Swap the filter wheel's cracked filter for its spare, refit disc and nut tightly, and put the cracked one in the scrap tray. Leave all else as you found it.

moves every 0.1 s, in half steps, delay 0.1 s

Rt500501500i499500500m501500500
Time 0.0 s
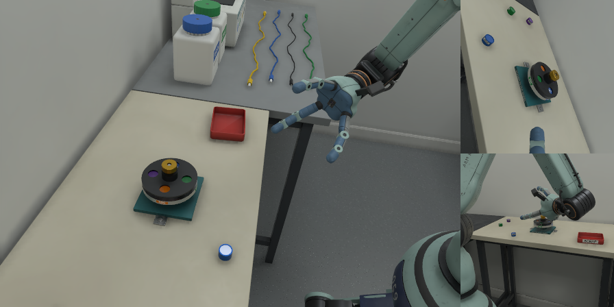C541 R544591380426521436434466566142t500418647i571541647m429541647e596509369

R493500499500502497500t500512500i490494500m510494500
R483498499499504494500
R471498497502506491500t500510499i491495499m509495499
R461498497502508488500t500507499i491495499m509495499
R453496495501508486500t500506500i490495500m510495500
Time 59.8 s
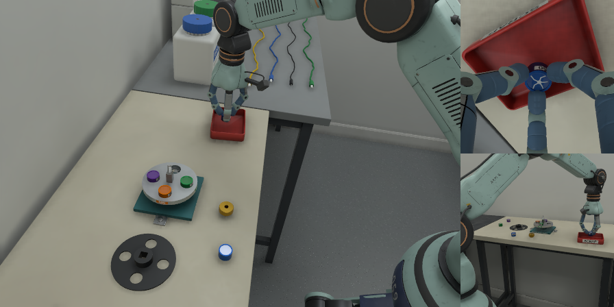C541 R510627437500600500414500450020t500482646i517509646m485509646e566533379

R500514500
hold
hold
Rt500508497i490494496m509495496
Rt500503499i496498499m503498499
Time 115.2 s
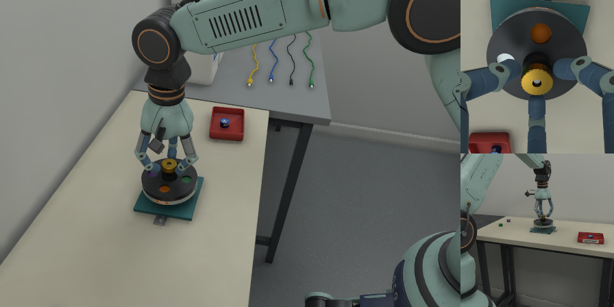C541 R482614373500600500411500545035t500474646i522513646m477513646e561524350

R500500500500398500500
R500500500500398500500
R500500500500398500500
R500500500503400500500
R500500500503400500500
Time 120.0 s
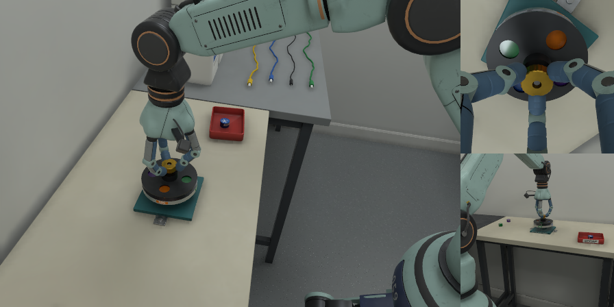C541 R482614372500600500402500518023t500480645i517509646m483509646e561524350

R500500500499602502500
R500500500500602500500
R500498500498600499500
R500500500499602502500
R500500500499602502500
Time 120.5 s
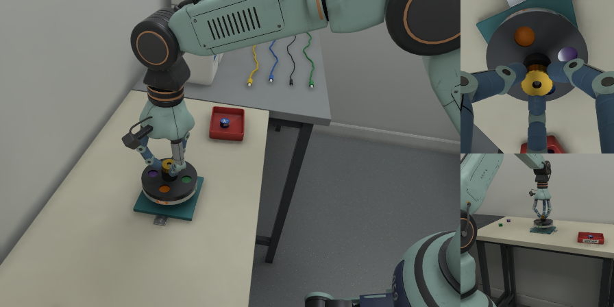C541 R482614373501600500457500590023t500480645i517509646m483509646e560524350

R500498500500602500500
R500500500500600500500
R500500500499602502500
R500498500499600502500
R500500500500600500500
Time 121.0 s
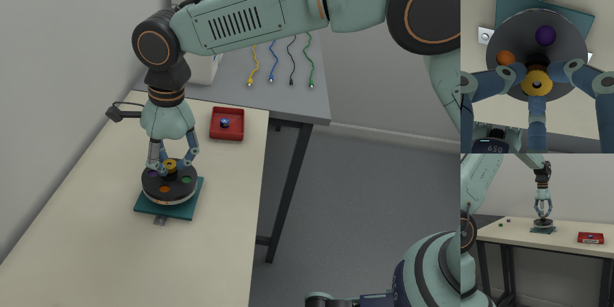C541 R482614373500600500550500586023t500480645i517509646m483509646e561524350

R500500500500600500500
R500498500500602500500t500511495i482494491m517489490
R500500500500602500500t500513494i480493490m519488488
R498500499500594500500
R498498499499558502500
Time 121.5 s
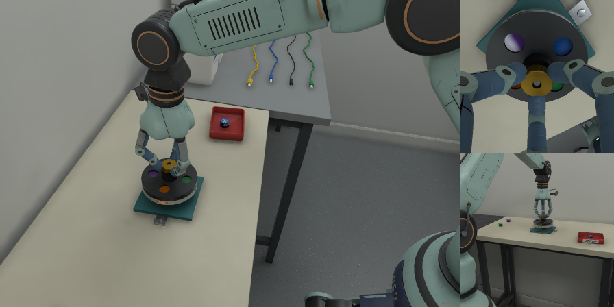C541 R482614373500600500599500511023t500480645i517509646m483509646e561524350

R500500500500522500500
hold
Rt500510496i484494492m517490491
Rt500506498i490497496m510493495
R498498499500498500500t500502499i496499498m504498498
R498500499500496500500t500499500i501500500m499500500
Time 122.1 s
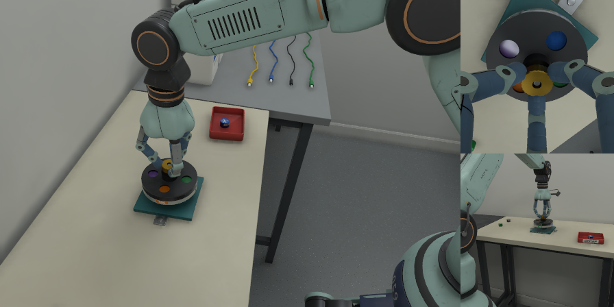C541 R482614373501600500600499493024t500480646i517510646m483509646e560524350

R500500500500492500500t500497500i502501500m498501500
R501500498500488500500t500497500i502501500m497501500
R500500500500478500500
R500500500500462500500m499501500
R500500500500442500500i502501500m498501500
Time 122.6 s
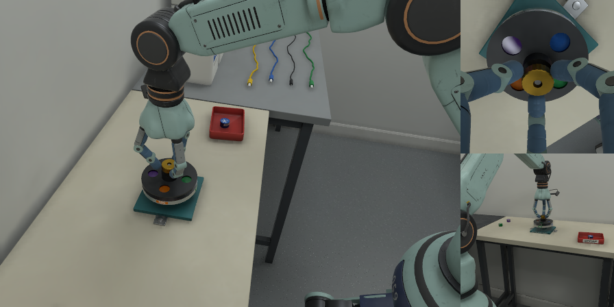C541 R482614372501600500600499507030t500477646i520511646m479511646e560524350

R500500500500424500500t500499500m498501500
R500500500500412500500t500498501i502501500m499501500
R500500500500402500500m499501500
R500500500500398500500
R500500500502400501500t500499500
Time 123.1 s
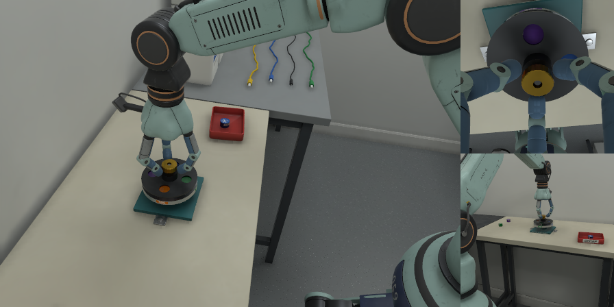C541 R482614372500600500564500576034t500475647i522513646m478512647e561524350

R500500500500400500500
R500500500500398500500
R500500500500398500500
R500500500501396498500
R500500500501396498500
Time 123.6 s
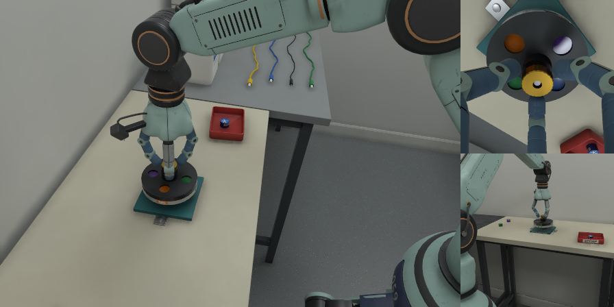C541 R482614372500600500474500597035t500474647i522513646m477513647e561524350

R500500500500398500500
R500500500500396500500
R500500500500398500500
R500500500500398500500
R500500500500400500500
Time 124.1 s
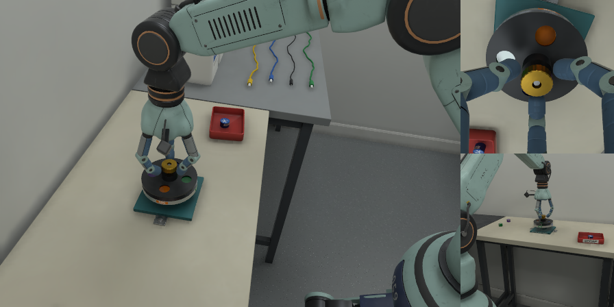C541 R482614372500600500406500534035t500474646i522513646m477513647e561524350

R500500500501398498500
R500500500503396500500
R500500500502396501500
R500500500500400500500
R500500500501396498500
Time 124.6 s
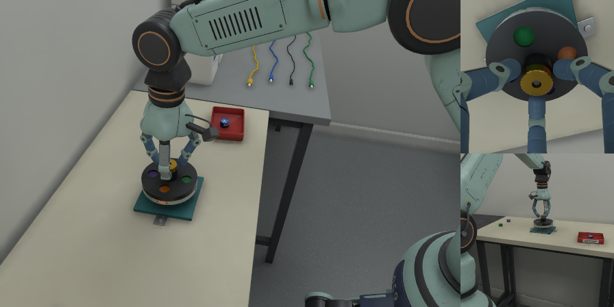C541 R482614372500600500419500442035t500474646i522513646m477513647e561524350

R500500500501396498500
R500500500500398500500
R500500500500398500500
R500500500500398500500
R500500500501404498500
